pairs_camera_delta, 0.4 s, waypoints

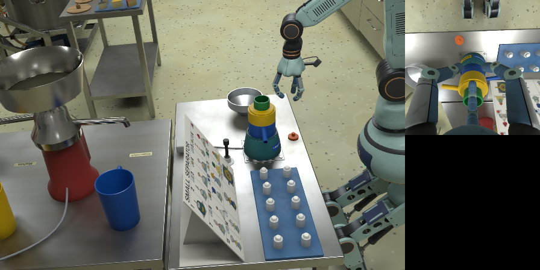R 314 -146 1580, 9 81 58, -50 54 -68, 40, tips 0 -28 146, 25 14 146, -24 14 146. Base. Camera 1063, -9 -81 -58

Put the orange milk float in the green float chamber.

position x=+30 y=+40 z=+89 rotation rx=+0.4 ry=+2.0 rz=+1.3 grip=-16 thumb thumb_x=+0 thumb_y=+8 thumb_z=-1 index index_x=-8 index_y=-4 index_z=-1 middle middle_x=+8 middle_y=-4 middle_z=-1
